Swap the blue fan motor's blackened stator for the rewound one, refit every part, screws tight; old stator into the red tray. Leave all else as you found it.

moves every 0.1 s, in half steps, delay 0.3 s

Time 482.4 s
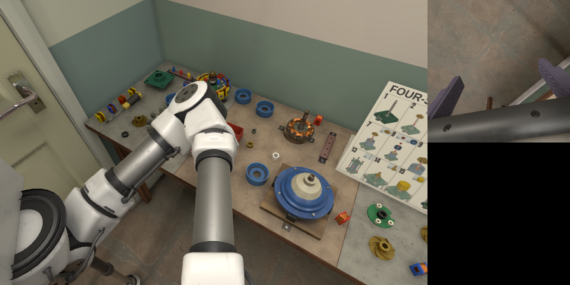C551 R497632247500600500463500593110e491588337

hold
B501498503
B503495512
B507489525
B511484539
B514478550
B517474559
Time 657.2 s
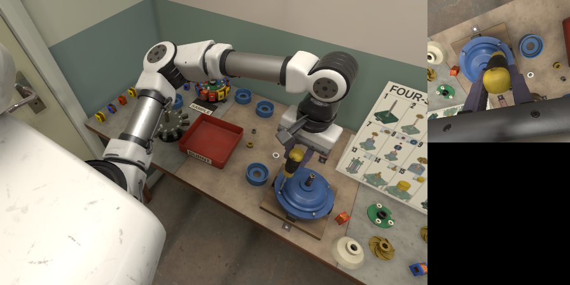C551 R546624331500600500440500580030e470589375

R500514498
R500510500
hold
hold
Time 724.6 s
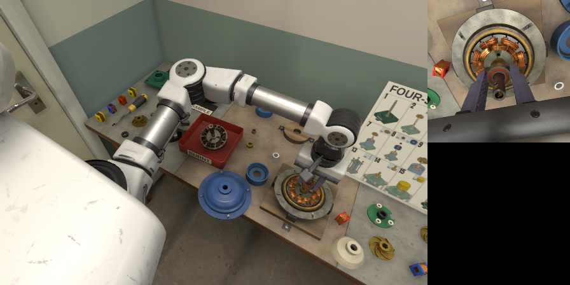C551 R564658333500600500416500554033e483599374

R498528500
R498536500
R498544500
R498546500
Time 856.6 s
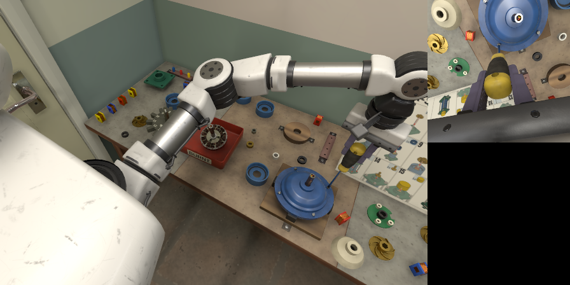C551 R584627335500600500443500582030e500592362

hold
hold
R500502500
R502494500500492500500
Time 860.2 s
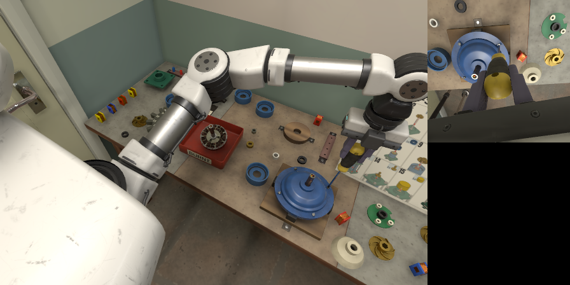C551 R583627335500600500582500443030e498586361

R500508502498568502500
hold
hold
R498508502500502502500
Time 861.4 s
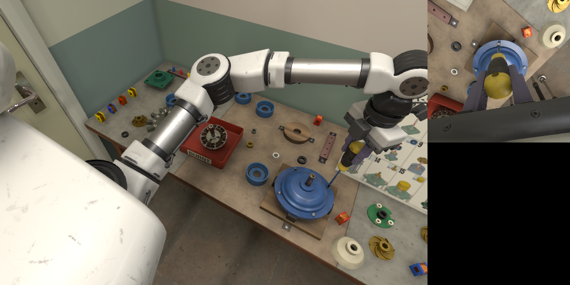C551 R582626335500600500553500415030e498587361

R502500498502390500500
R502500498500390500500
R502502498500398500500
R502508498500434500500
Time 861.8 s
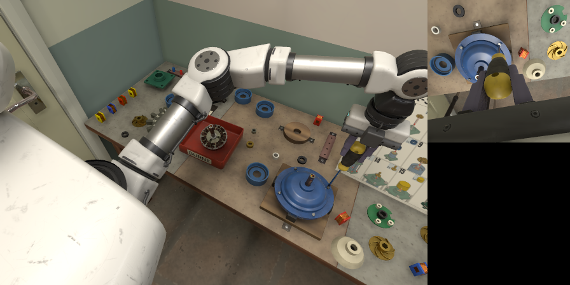C551 R583626335500600500595500469030e497583360

R500514500
R500512500500496500500
hold
R500508500
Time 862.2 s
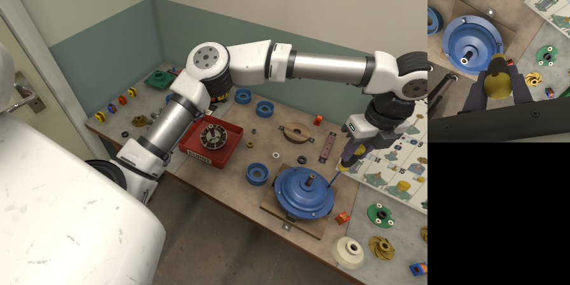C551 R583627334500600500599500517030e497580359

hold
R500508500500508500500
R498508500498548500500
R498508502498592502500
R498508502498616502500
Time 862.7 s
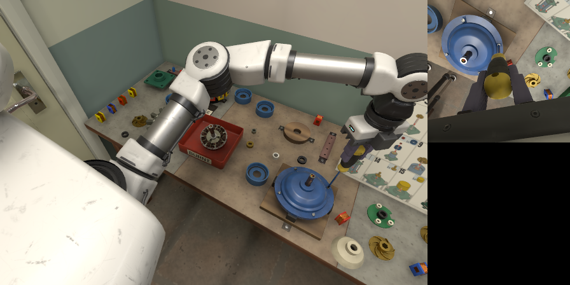C551 R583627334500600500599500517030e497580359

R498508504498622502500
R498508504498622500500
R498508504498622500500
R500508504498622502500
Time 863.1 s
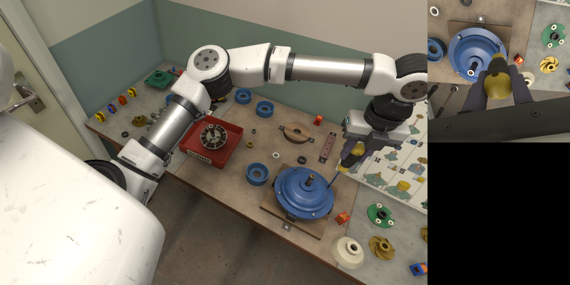C551 R583627334500600500590500456030e497584361

R500508506498622502500
R500508506498620502500
R502508504498620500500
R502508504498622502500
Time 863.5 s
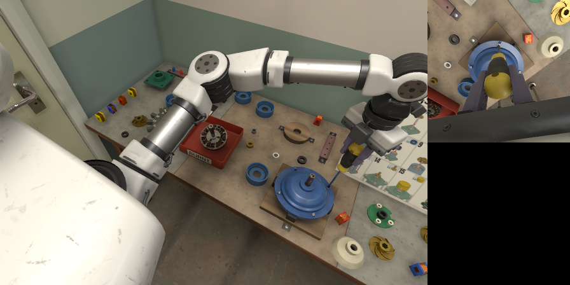C551 R583627335500600500525500403030e498588362

R504508504498622502500
R504508502498622502500e502500498
R504508502498624500500e498498500
R502508500498624500500
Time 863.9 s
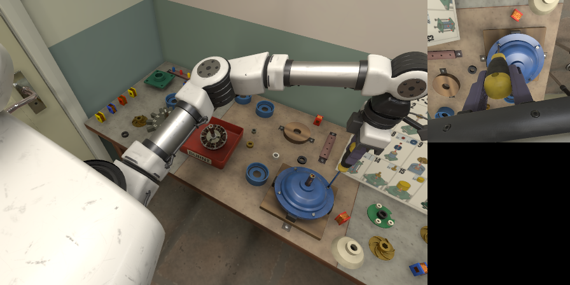C551 R583627336500600500444500417030e499592362

R504508500498620500500
R502508500500594500500
R502508500500566500500e498494500
R502508500500550500500e496486498
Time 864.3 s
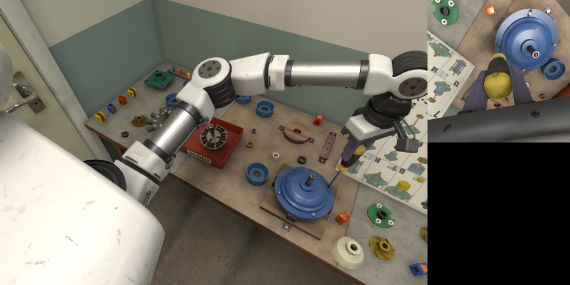C551 R584627336500600500401500486030e500592362

R502508500500546500500e496494500
R502508500500546500500
R502508500500544500500
R500508500500532500500
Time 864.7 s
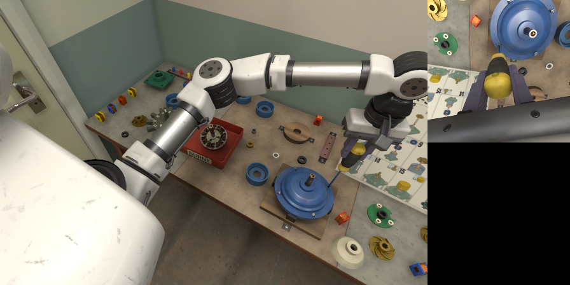C551 R584627336500600500404500529030e499590362

hold
R502500500500496500500
hold
hold
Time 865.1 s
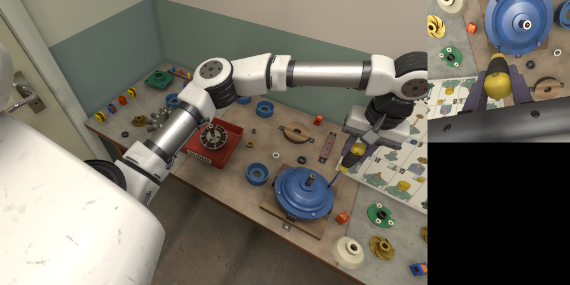C551 R584627336500600500412500548030e500591362

hold
hold
R500496502
R498490502
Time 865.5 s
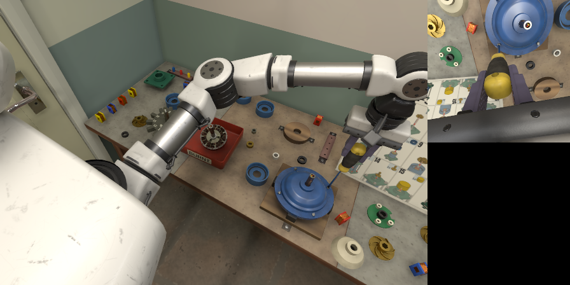C551 R584627336500600500411500546030e500591361

R498484502
R500482500500492500500
R500480504500454500500
R497478510500412500500
R495486518500390500500
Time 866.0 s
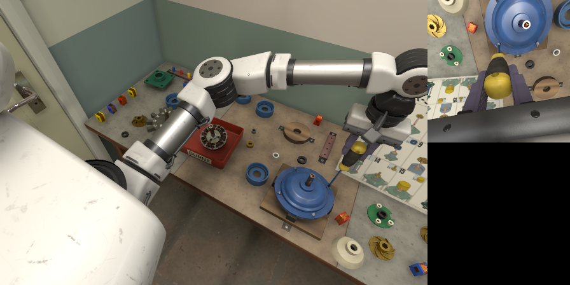C551 R584624336500600500410500544030e500589361

R494494526502386500500
R490500531502384500500
R486500533500384500500
R478500537500386500500
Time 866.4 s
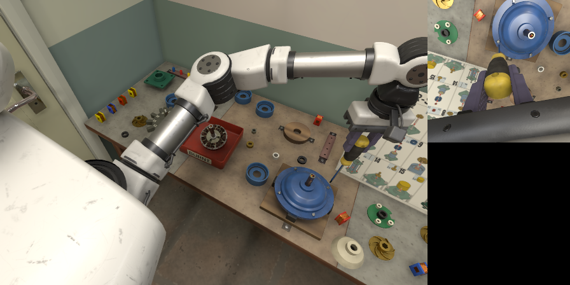C551 R583621338500600499401500486030e498585361

R474500536500386500500
R466500534500384500500
R462498528502384500500
R458498521502384502500e459492517
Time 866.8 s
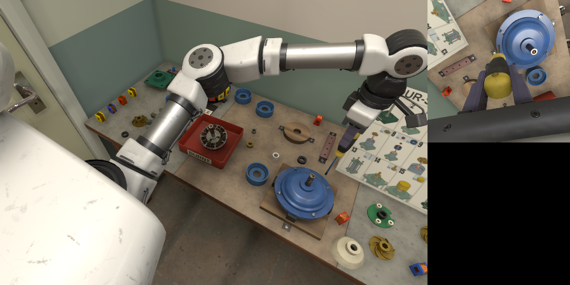C551 R580621346500600500443500418030e491582363

R459498515500384502500e461500519
R459502509500386500500e462508522
R462500503500386500500e463500516
R466500498500384502500e471504514
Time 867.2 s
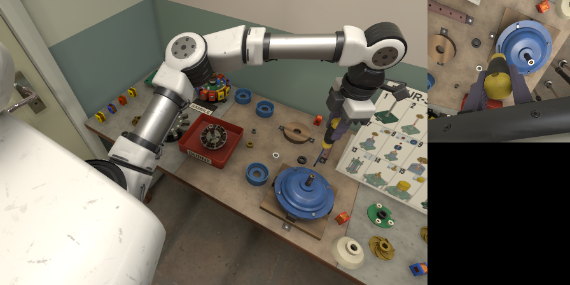C551 R572621351500600500523500403030e483579367

R474498498500384502500e476492506
R482502497500384502500e486502507
R490504495502392500500e490502503
R494504498502430500500
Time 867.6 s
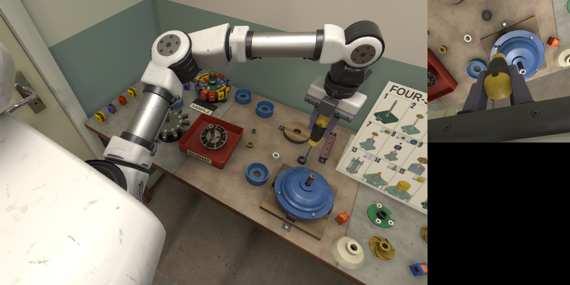C551 R564621352500600499592499460030e476579370

R498502500500472500500
hold
hold
R500506500
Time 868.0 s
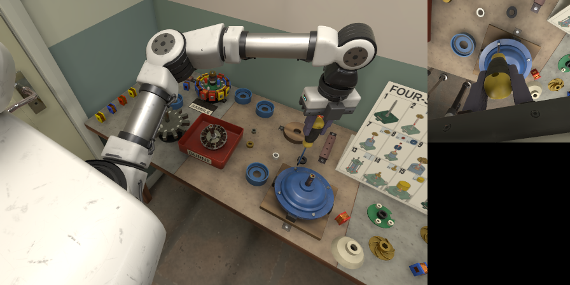C551 R562622351500600500599500510030e474579370

R500512498
R500514498
R500512500
R500514500
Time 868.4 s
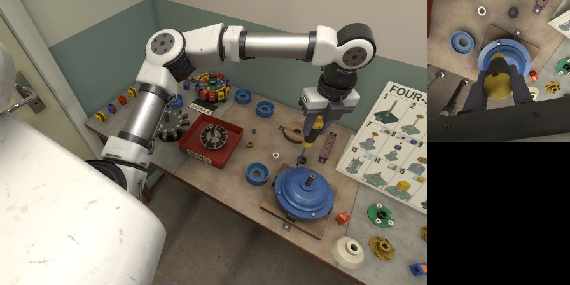C551 R562623351501600500599499511030e474579370

R500516500500508500500
R500512500500546500500
R498508502500590500500
R498508504500616500500
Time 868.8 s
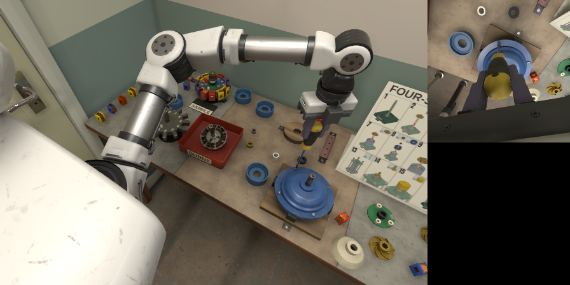C551 R562626351500600500600500510030e474581371

R498508504498620500500
R500508504498620500500
R500508504500620500500
R500510504500622500500
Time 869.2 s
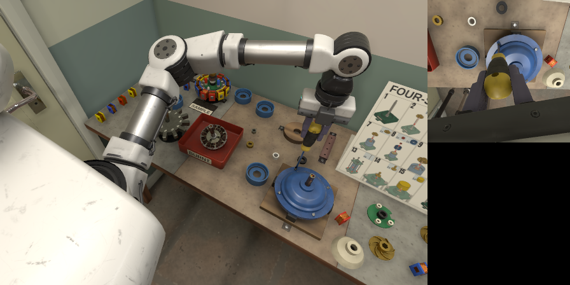C551 R562626351500600500586500449030e475586373

R500510506498622500500e500510504
R502510506498622500500e502506502
R502508504500620500500
R502508504500620500500e502502500
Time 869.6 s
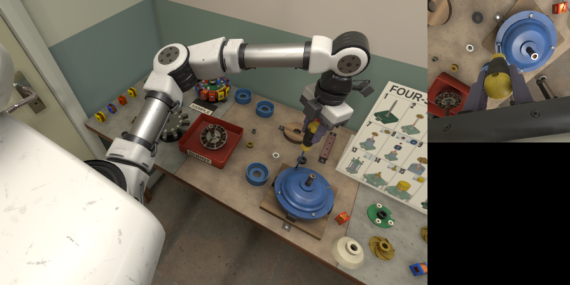C551 R562626352500600500507500400030e476590374

R504508504500620500500
R504508504500620500500e506508500
R504508502500622500500e500496498
R504508502500622500500e502496498
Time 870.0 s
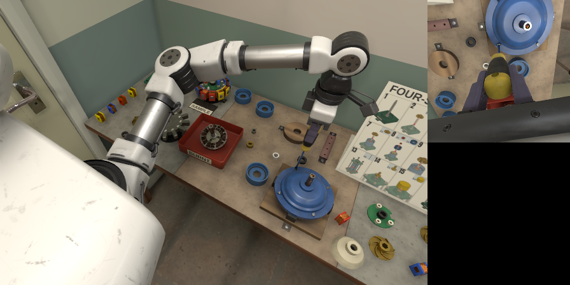C551 R562626353500600499430500429030e477590374

R504508500500620500500e504510502
R504508500500620500500e502502500
R504508500500622500500e500496498
R502508500500622500500e502506500
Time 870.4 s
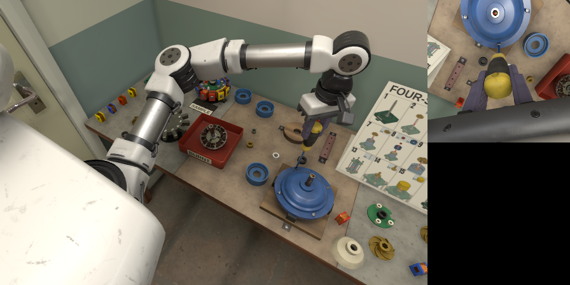C551 R563626352500600500400500506030e478591374

R502508498500620500500e500500500
R502508498500620500500
R500508498500614500500
R500508500500574500500
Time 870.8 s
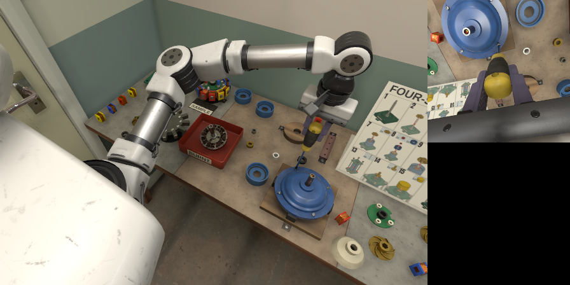C551 R563626352500600500432500573030e478590374

R500508502500530500500
hold
hold
R500500500500500500500
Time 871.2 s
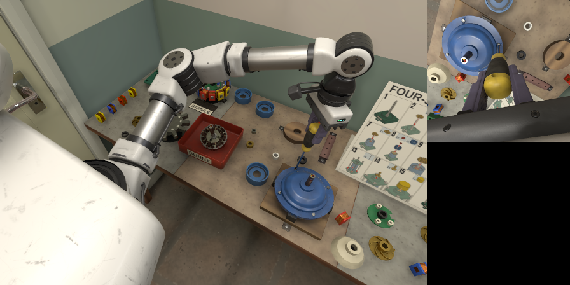C551 R563626352500600500489500599030e479592374

R500492500500492500500
R500490500500452500500e494480496
R500492502500408500500e492470493
R500496504502386500500
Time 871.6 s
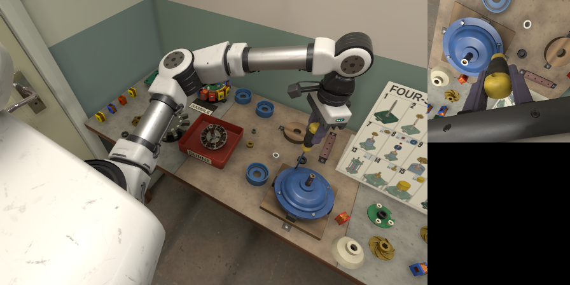C551 R563625352500600500484500599030e479592374

R500498504502382500500
R500500502500382500500
R500498502500380500500
R498500504500380500500
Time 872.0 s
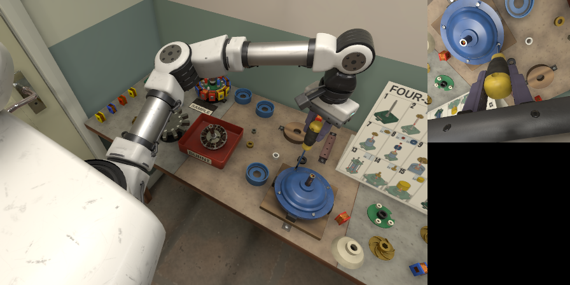C551 R563625352500600500418500557030e477586372

R498500502502380500500e492482493
R496500502500382500500e494492498
R496498500500382500500e496496500
R496500500500380500500e498500502
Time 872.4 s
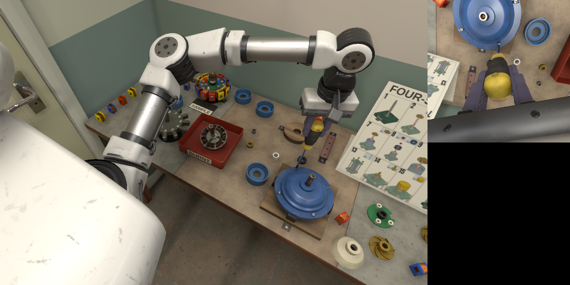C551 R563625352500600500403500475030e475581371

R498500498502380502500
R498500498502380502500e502506502
R498498498502380500500
R498502498500380500500e498506504
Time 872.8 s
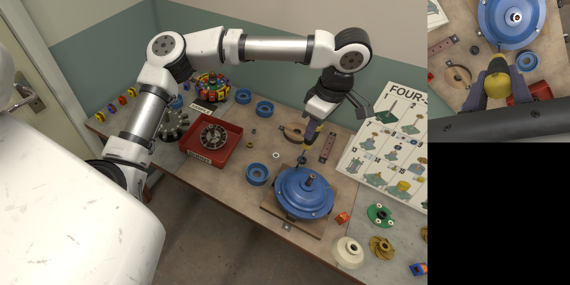C551 R562625353500600500446500416030e474580371

R498500498500380500500e498498500
R500500496500382500500e500500500
R500498498502382500500e500500500
R500500496502380500500e502502500
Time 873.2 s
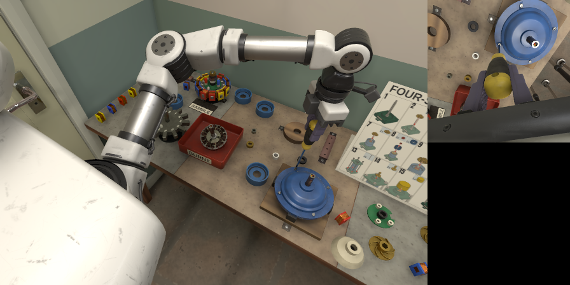C551 R562625352500600499528499404030e474581371

R500500496502380502500e504504500
R502500498500380502500
R502502498500388500500e504506502
R500510500502428500500
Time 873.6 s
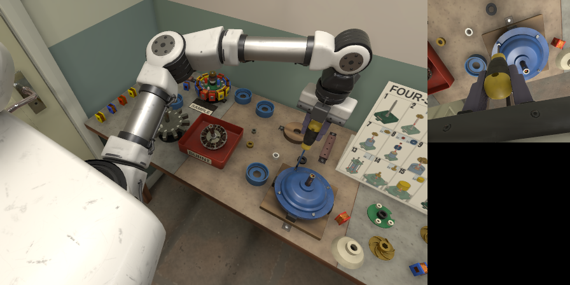C551 R562625351500600500591500458030e475581371

R500516500500480500500
R500512502500542500500
R498506502500590500500
R498506502498616500500
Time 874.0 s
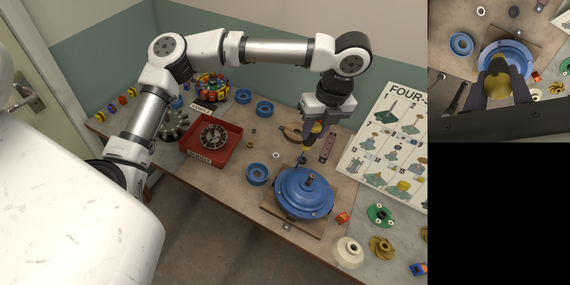C551 R562626351500600500600500505030e475582371

R500508504498620500500
R500508504498622500500
R500508504498622500500
R500508504498622500500
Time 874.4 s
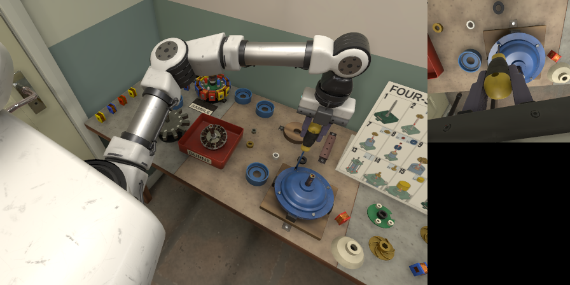C551 R562626352500600500574500433030e476587373

R502508504498622500500e502508502
R502508504498622500500e498498500
R502508504500622500500
R502508502500622500500e500500500
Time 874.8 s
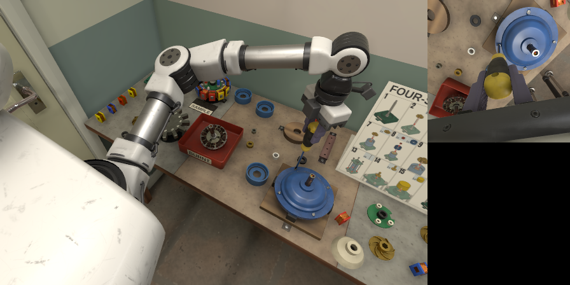C551 R562626352500600500508500400030e477591374

R504508502500622500500e500496498
R504508502498622500500
R504508502500622500500e504506500
R504508500500622500500e500500500
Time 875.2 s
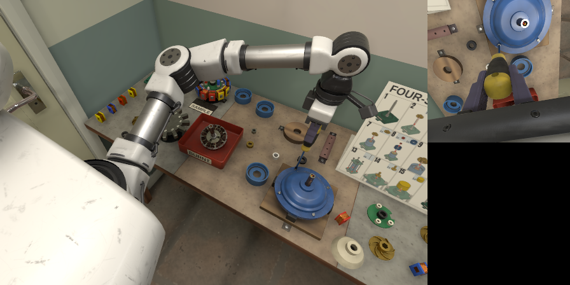C551 R563626352500600500430500429030e477590374

R504508500500622500500e504506500
R504508500500622500500e498500500
R502508500498620500500e498496500
R502508498498620498500
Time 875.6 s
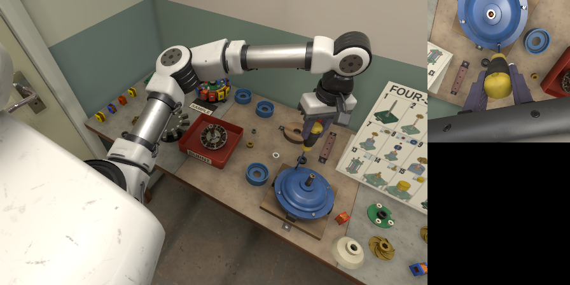C551 R563626352500600500400500507030e478591374

R502508498500622498500e498504502
R502508498500622500500e498500500
R502508498498614500500e498506502
R500508498500576500500
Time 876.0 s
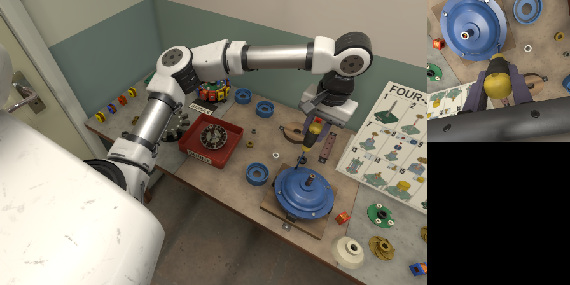C551 R563626352500600500448500586030e478591374

hold
hold
R502508502498502500500
hold
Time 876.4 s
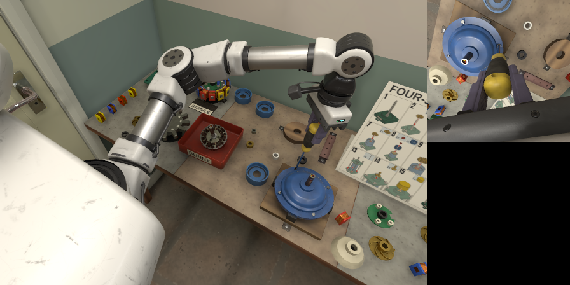C551 R563626351500600500489500599030e478591374

hold
R500500500
R500492502500492498500
R498490502500454498500
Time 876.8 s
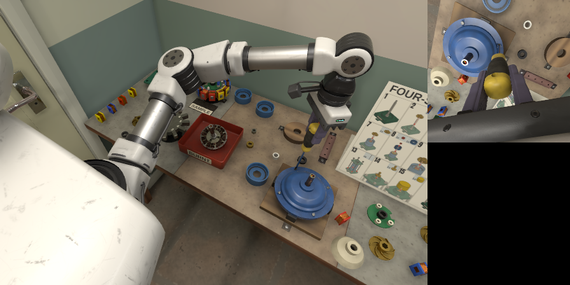C551 R563626351500600500489500599030e479591374

R500492502500410500500
R500498502500386500500
R500498504502380500500
R498498502502380500500
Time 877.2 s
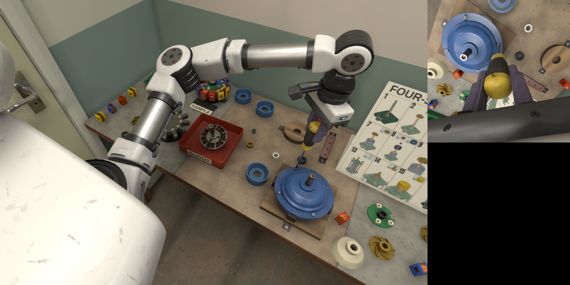C551 R563625352500600500459501591030e477589373

R498498502500382500500
R498500502500382500500
R498500502500380500500e494486496
R496500500500380500500
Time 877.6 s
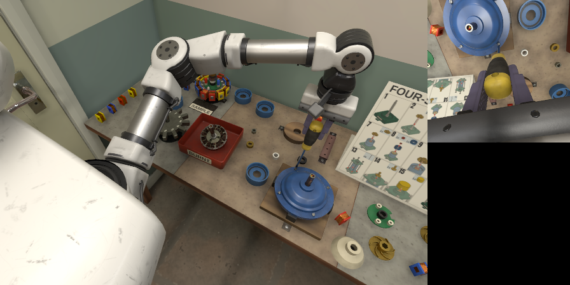C551 R563625352500600500404500529030e476583372

R496500500500380500500e498498500
R498500500500380502500e500502500
R498500498500380502500e502508502
R498500498502380500500e500502502
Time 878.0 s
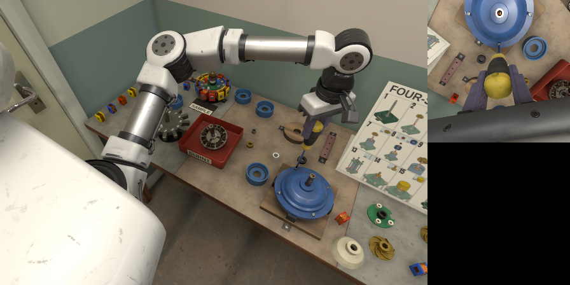C551 R562625352500600500416500446030e474580371

R498500498502382500500e498496500
R498500498502382500500e498502502
R500500498500380500500
R500500498500380500500e504502500
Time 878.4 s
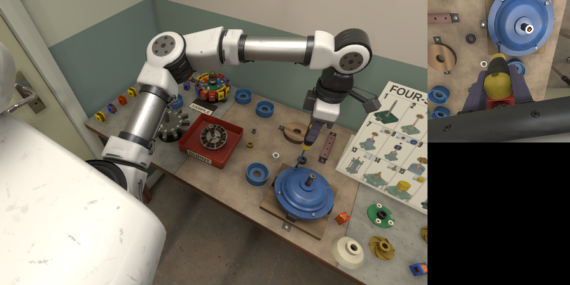C551 R562625352500600500485500401030e474580371

R500498498500380500500
R502500496502380500500e504504500
R502500498502380502500e504504500
R502502498500380502500e506510502
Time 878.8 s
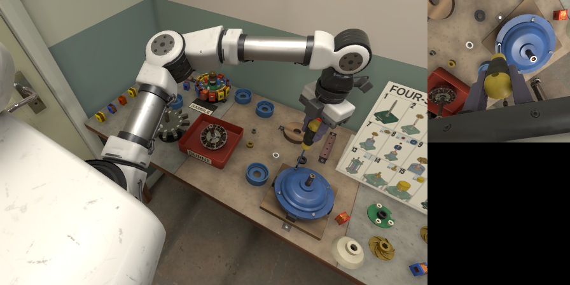C551 R562625352501600500573499432030e474580371

R502502500500388500500e502506502
R500508498502428500500
R500514500500480500500
R500512500500542500500
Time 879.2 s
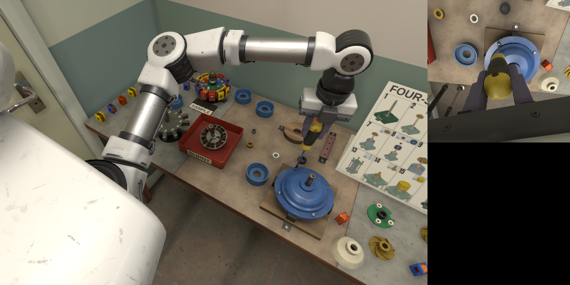C551 R562625351500600499600500498030e475581371

R498506502498590500500
R498506502498616500500
R498506502498622500500e501522508
R500508502498622500500
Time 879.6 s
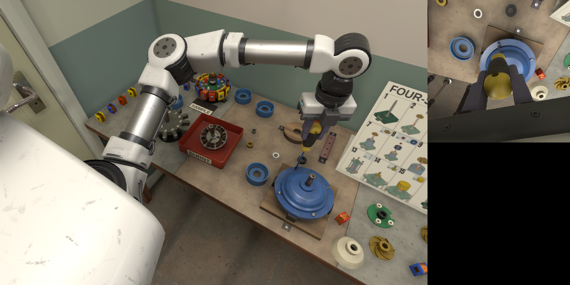C551 R562626351500600500598500479030e475584372

R500508502498622500500
R500508504498622500500
R500508504498622500500
R500508504498622500500e500504502
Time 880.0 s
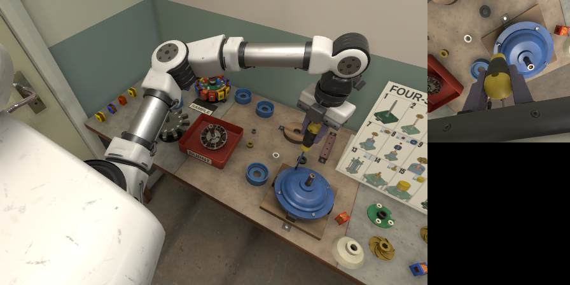C551 R562626352500600500539500408030e476588373

R502508502498622500500
R502508502498620500500
R502508502500622500500e502498498
R502508502498622500500e500494498
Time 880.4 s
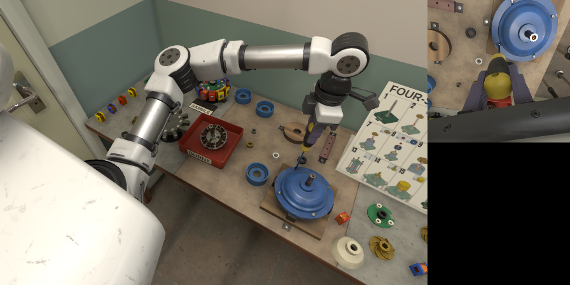C551 R562626352501600500465500406030e476590374

R502508502498622500500e502502500
R504508500500622500500e500500500
R504508500500622500500e504504500
R502508500500622500500e506512502
